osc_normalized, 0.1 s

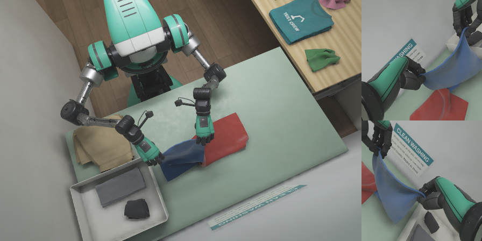R 659 -118 245, 30 10 -95, 89 32 32, 0, tips 19 46 122, 24 59 127, 4 51 124, -12 48 122, -27 51 109. L 661 81 246, 30 -11 -95, -89 31 -32, 0, tips 17 -47 121, 25 -56 126, 4 -53 125, -13 -48 121, -28 -50 109. Base. Camera 814 -56 1206, -27 9 -96, 39 92 -2

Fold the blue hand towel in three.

[-0.040, -0.001, -0.035, -0.002, 0.015, 0.006, 1.00, 0.000, 0.000, 0.000, 0.000, 0.000, 0.000, 0.000, 0.000, 0.000, 0.000, 0.000, 0.000, 0.000, 0.000, 0.000, -0.038, 0.000, -0.033, 0.000, 0.018, 0.004, 1.00, 0.000, 0.000, 0.000, 0.000, 0.000, 0.000, 0.000, 0.000, 0.000, 0.000, 0.000, 0.000, 0.000, 0.000, 0.000, 0.000, 0.000, 0.000]
